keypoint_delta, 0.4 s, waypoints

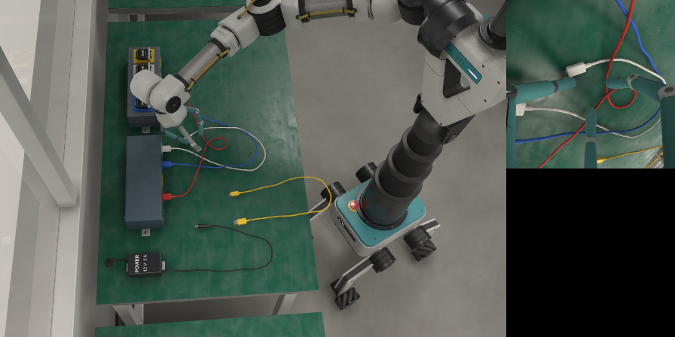R -87 1521 850, 38 93 -1, 93 -38 -3, 45, tips 0 -29 199, 25 15 200, -25 14 199. Base. Camera 1544, 5 89 45, 100 -6 0

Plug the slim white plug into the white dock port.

R505476499471503498476513547t500500500i500500500m500500500 B500500500
